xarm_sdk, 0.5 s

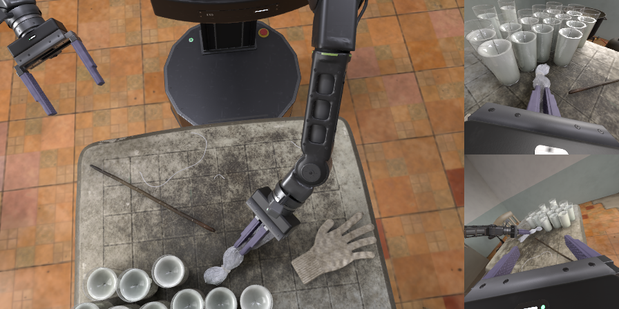R 438 -381 952, 83 43 -36, 37 -90 -22, 110. L 768 -61 759, 48 -59 -65, -84 -53 -14, 9. Camera 840 -94 1645, -32 4 -95, 11 99 0
right.set_servo_cartesian([438.4, -380.9, 951.7, -148.8, -64.8, -6.4])
right.set_gripper_position(850)
left.set_servo_cartesian([768.4, -61.2, 758.8, -167.7, -48.4, -67.1])
left.set_gripper_position(73)

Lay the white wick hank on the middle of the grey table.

right.set_servo_cartesian([438.5, -381.0, 951.6, -148.9, -64.9, -6.3])
left.set_servo_cartesian([768.3, -61.9, 745.0, -167.9, -48.4, -67.0])
left.set_gripper_position(382)
